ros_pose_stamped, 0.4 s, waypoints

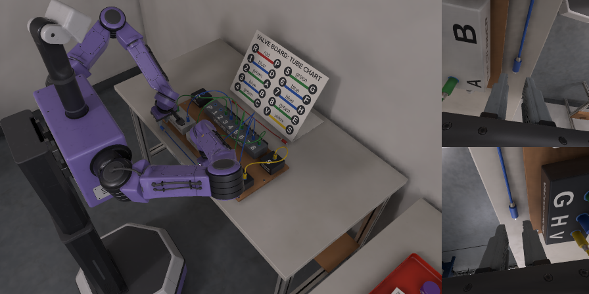R 396 -224 882, 3 -39 -92, 100 8 0, 23. L 367 172 884, -3 39 -92, -100 -7 0, 23. Base. Camera -35 -938 2045, 34 56 -76, 84 -54 -2
right_pose: {position: {x: 0.3960, y: -0.2240, z: 0.8823}, orientation: {x: 0.666, y: 0.719, z: -0.133, w: 0.146}}
right_gripper: {position: 0.0235}
left_pose: {position: {x: 0.3673, y: 0.1722, z: 0.8837}, orientation: {x: -0.718, y: 0.667, z: 0.144, w: 0.135}}
left_gripper: {position: 0.0235}
base: {forward: 0.0000, left: 0.0000, turn_left: 0.000}

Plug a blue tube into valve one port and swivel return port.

right_pose: {position: {x: 0.3960, y: -0.2228, z: 0.8352}, orientation: {x: 0.657, y: 0.727, z: -0.136, w: 0.148}}
left_pose: {position: {x: 0.3655, y: 0.1749, z: 0.8358}, orientation: {x: -0.709, y: 0.676, z: 0.143, w: 0.137}}
